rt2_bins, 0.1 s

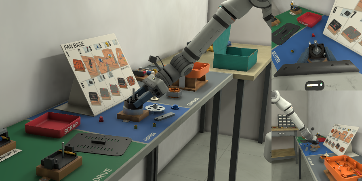R 560 444 59, 39 72 -57, 88 -47 0, 54. Camera -414 1533 498, 64 -72 -26, -74 -67 2

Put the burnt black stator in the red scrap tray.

0 128 128 133 128 128 128 152
